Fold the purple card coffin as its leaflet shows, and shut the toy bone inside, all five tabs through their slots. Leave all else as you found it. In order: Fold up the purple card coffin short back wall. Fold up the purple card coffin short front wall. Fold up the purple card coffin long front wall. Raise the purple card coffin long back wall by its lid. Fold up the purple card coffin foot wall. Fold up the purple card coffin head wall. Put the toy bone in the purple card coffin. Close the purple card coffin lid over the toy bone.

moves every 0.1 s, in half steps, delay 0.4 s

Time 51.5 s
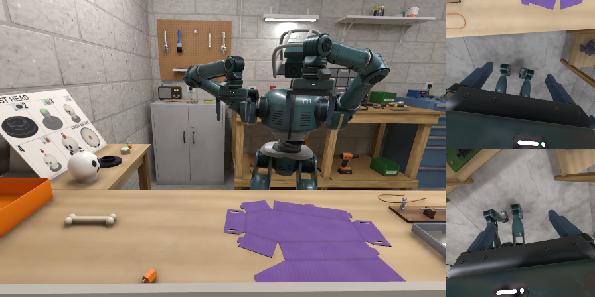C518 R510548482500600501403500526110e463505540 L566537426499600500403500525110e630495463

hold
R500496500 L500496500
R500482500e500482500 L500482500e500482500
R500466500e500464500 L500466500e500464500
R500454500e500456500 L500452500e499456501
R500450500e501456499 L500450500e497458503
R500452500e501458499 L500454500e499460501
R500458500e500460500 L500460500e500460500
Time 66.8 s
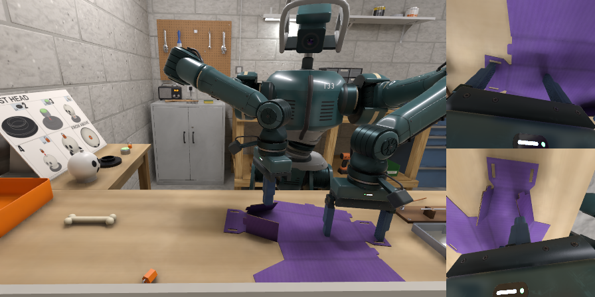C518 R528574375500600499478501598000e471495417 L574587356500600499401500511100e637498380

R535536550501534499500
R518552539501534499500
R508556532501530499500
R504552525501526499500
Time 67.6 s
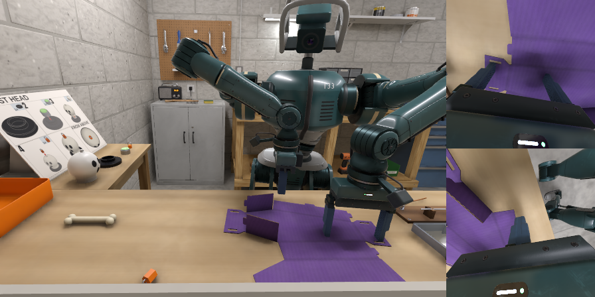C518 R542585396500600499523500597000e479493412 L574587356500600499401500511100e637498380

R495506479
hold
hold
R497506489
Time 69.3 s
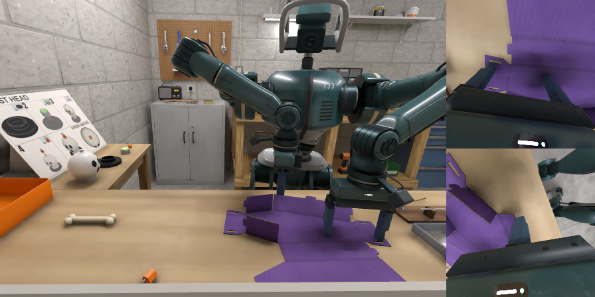C518 R540579390500600501526499597000e477491414 L574586356500600499400500509100e636498380

R487528444
R490526455
R493522472e507508493
R497516486e507502496
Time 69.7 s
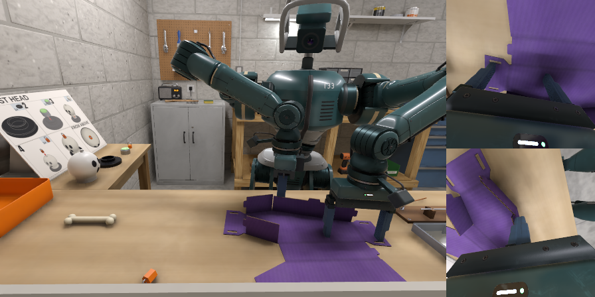C518 R537580377500600501525500597000e478496411 L574586356500600499400500509100e636498380

hold
hold
hold
hold
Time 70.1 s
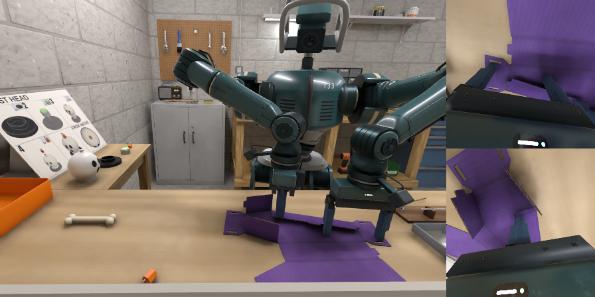C518 R535584370500600500525500597000e480498409 L574587356500600499400500509100e636498380

hold
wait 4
R500500497
R502480504
R503456511
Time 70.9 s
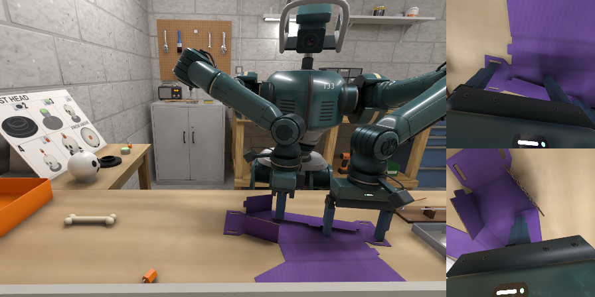C518 R535585370499600500525500597000e480498409 L574587356500600499400500509100e636498380

R505446518
R503450520500496500540 L501534501
R500468508497472506540 L501516501
R496490493493444510540 L501492501500500500460
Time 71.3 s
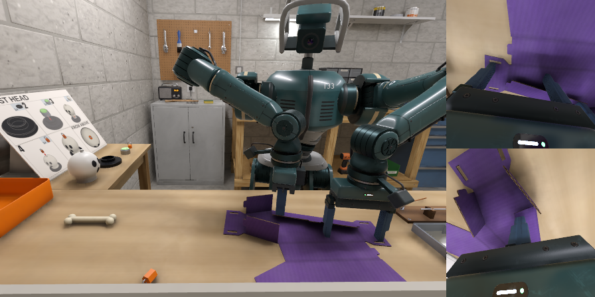C518 R536579372500600500525500597000e479496411 L574587356500600499400500509100e637498380

R494498486492432512540e507492498 L501474501500476500460e500474508
R493498490490432513540 L500464494500446500460
R496500493489432514533 L498474482501432499465
R497506492489432514500 L499488466503428497500
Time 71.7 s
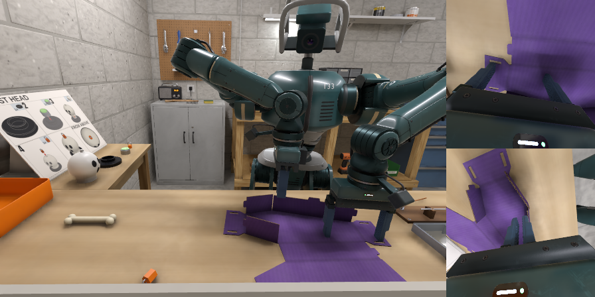C518 R536572374497600498510503599014e478492413 L574586356500600499400500509099e637498380

R498510493490432513500 L499496458501426499500
R498510496490432513500 L499500455501426499500e486520492
R500510497490430513500 L499502455501426499500
R501512496490432513500e496498504 L500504453501426499500
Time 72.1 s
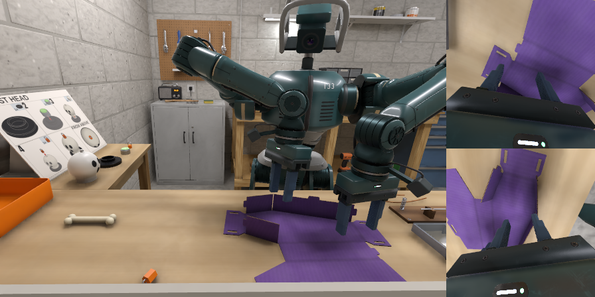C518 R534572371490598486452508588055e479491413 L574580352501600501407501462059e635494381

R501512496490432513500 L497502453501426499500
R501512496490434513500 L497502453501428499500e480530492
R500518497493448510500 L499500452501426499500e480532492
R501526499496466507500 L499502455501426499500
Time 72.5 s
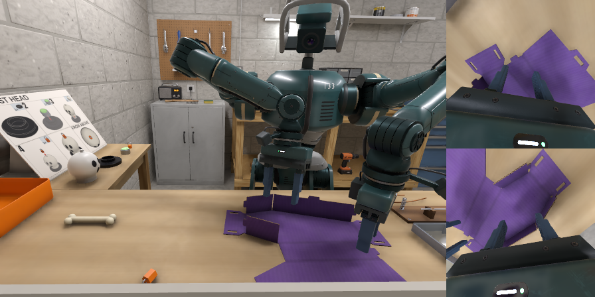C518 R534574371492596474414506551061e477491414 L574580341501600502442502418051e631498380

R501540499497482503500 L497502453501426499500
R500550500 L496506458501432499500
R500542500 L498522470500454500500e483538495
R500526500 L501534484500478500500
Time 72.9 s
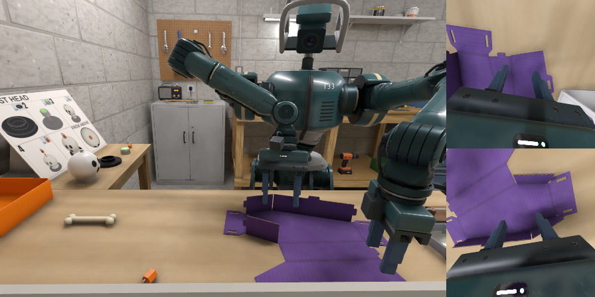C518 R535578370496594467401500513061e475493414 L573580331500600505496505400051e625504378

R501518499 L501532493500492500500
R500520500 L499524499
R500522500 L499516513
L501510523
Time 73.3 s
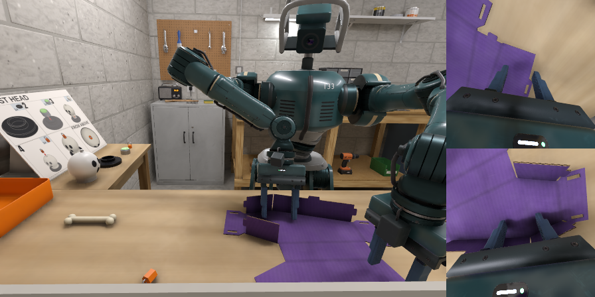C518 R535586370496594466401500511061e476497412 L573584325498600506531506405051e621511377

L501510520
hold
hold
L500502508506498500500
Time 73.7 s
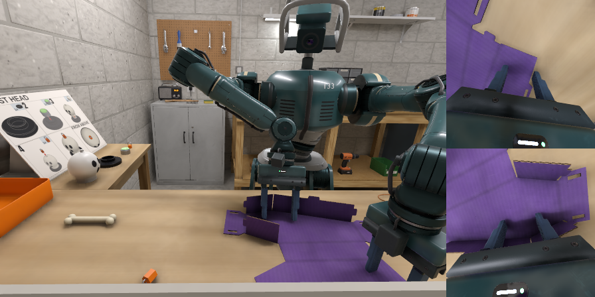C518 R535586370496594465401499511061e476498412 L573586326498600503532504405052e622511377

L504494507506496500500
L503484506
L500478506
L499474507
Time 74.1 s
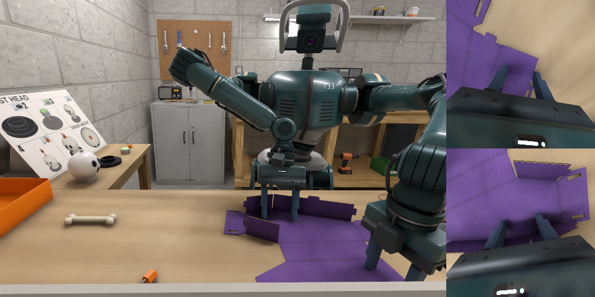C518 R535586370496594465401499510061e476498412 L573586326498600503533503406052e623510377

L499472510503502500500
L500470514503510500500
L502470521503520500500
L501478534501526499500
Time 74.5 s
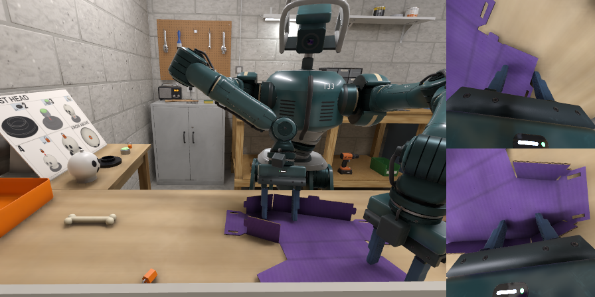C518 R535586370496594465401499510061e476498412 L574582327498600504534504406051e624508378

L501488545499528499500
L499500554499530499500
L499508548497528500500
L498514534500518500460
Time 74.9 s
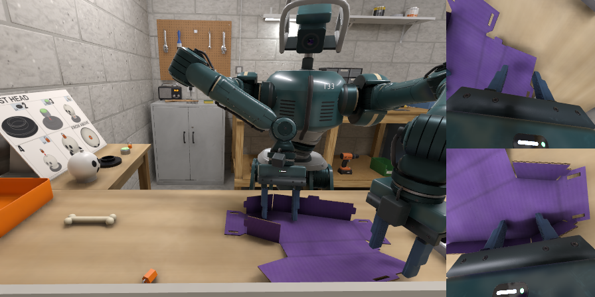C518 R535586370496594465400499510061e476498412 L575575330499600502524503403052e628502378

L500506511503506500460
L499508504504502498460
L500506500503502500460
L500502500
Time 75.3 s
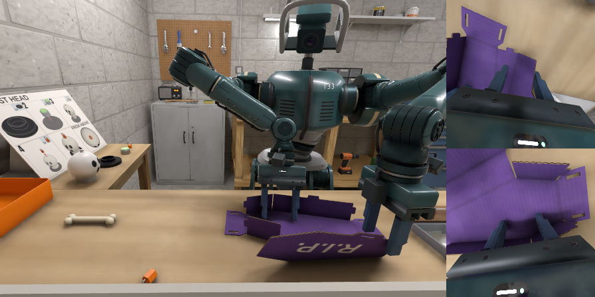C518 R535586370496594465401499510061e476498412 L575575339499600498507498400051e634497380

hold
L499502499
hold
L501502493499500499500
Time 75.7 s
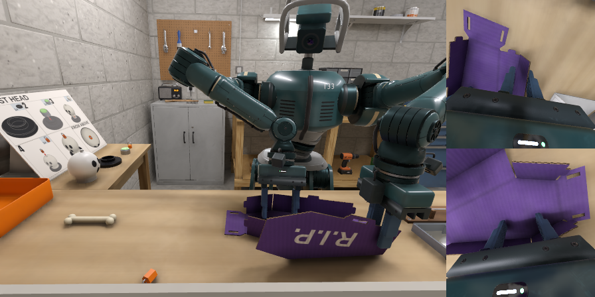C518 R535586370496594465401499510061e476498412 L575575339500600500506500400014e634498380

hold
hold
hold
L503490500499500499500
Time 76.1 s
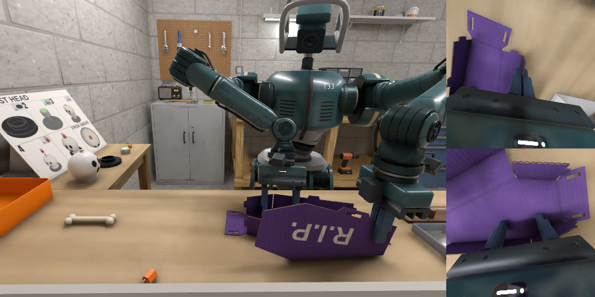C518 R535586370496594465401499511061e476498412 L575575340499600501507501400001e634498380

L506476508499498499500
L506466517
L504462525e512464514
L501464537
L499470548
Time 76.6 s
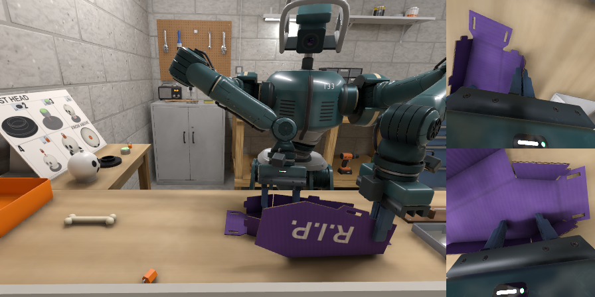C518 R535586370496594465401499511061e476498412 L575573341499600501508501400001e635496380

L497484555
L498500558501502499500
L499516557
L500530550
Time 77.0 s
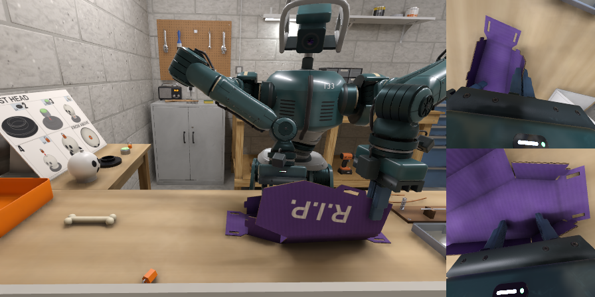C518 R535586370496594465401499510061e476498412 L575565349500600499509500400001e638489383

L501540537
L502544527
L503542514
L504536504
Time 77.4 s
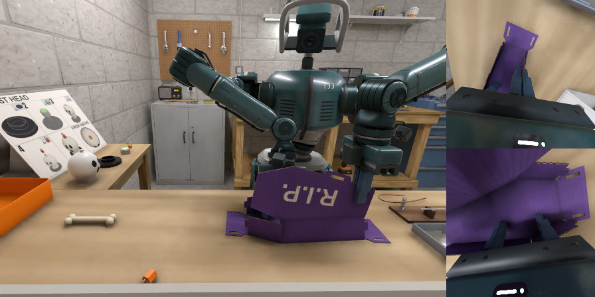C518 R535586370496594465401500510061e476498411 L574566360500600499509499400001e640486385

L504524498
L506516497
hold
L505508494
